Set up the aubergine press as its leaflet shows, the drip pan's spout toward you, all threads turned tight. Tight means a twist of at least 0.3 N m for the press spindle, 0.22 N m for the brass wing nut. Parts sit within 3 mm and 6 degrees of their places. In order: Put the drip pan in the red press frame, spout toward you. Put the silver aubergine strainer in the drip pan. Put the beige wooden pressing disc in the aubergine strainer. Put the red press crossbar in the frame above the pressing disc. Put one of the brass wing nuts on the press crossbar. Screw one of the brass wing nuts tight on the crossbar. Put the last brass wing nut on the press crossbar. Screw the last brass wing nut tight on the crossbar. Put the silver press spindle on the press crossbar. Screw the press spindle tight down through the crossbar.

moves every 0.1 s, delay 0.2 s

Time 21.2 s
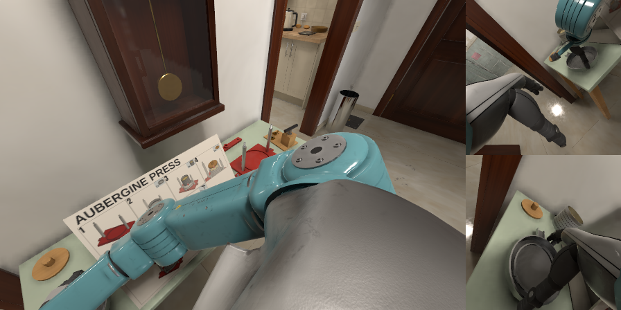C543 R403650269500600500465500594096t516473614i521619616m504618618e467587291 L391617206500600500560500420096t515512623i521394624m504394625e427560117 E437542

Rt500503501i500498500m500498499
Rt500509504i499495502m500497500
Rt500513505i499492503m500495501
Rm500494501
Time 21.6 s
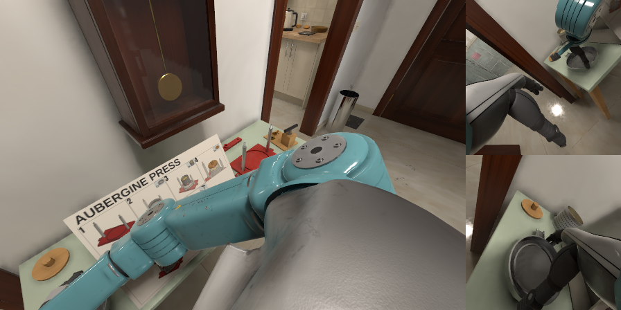C543 R403650269500600500465500594096t516474615i521617617m504616620e467587291 L391617206500600500560500420096t515512623i521394624m504394625e427560117 E437542

Rt500512505i500489505m500491503
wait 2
Ri500490504m500492502
hold
R500494500 L494500496
R501480499500499500500e494490510 L484500488
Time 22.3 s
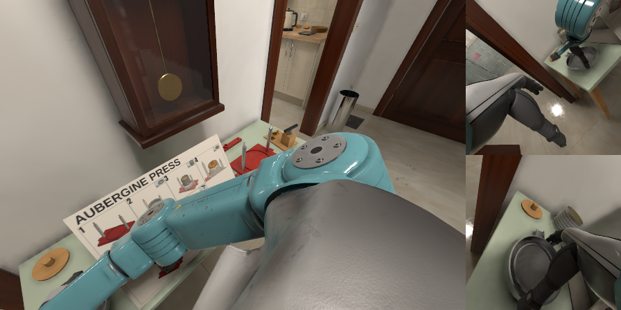C543 R403650269500600500465500594096t516476617i521616618m504616620e467587291 L391617206500600500560500420096t515512623i521394624m504394625e427560117 E437542

R504469494500493500500e493485519 L474500479
R512468487500484500500t500509502i500494502m500496501e497488524 L465500472
R520476481500476500500m500497502e502494525 L460500468
R524489477500471499500t500494499i500504500m500500502e506498522 L458499467
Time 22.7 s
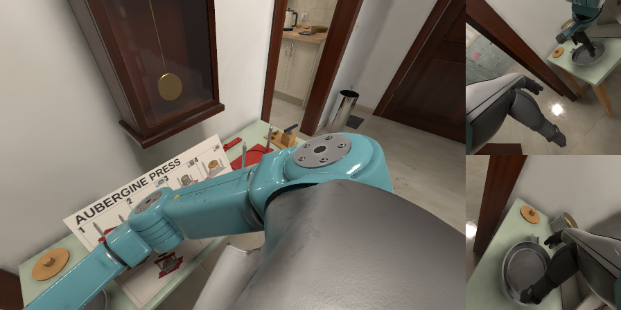C543 R404641268500600500458500591096t516487621i521607622m504608622e465583296 L383617200500600500560500420096t515512623i521394624m504394625e428557116 E437542

R526498475500468499500t499495500i500502501m500500502e507500519 L459500468
R527500474500467500500t499497501i500502501m500498502e506499518 L459500468
R519500482500477500500t500502502i500496502m500496501 L472501478
Rt500504502i500496502m500496501 L488500491
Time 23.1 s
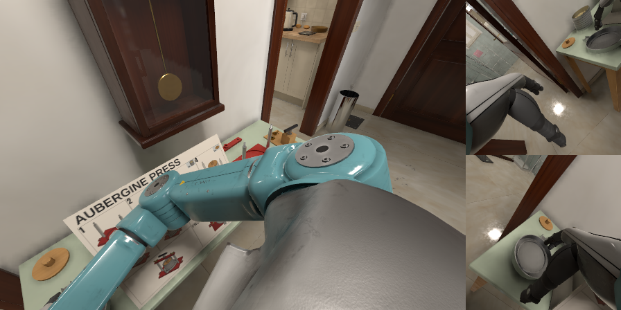C543 R414636258500600500424500565096t515486621i521608623m504607624e467582305 L366617186500600500560500420096t515512623i521394624m504394625e428554115 E437542

R501500499t500505502i500496502m500495500
R500500500t500505501i500497501m500495500
Rt500505501i500495501m500496500
R500500500500500500500t500506501i500495500m500495500 L500500500
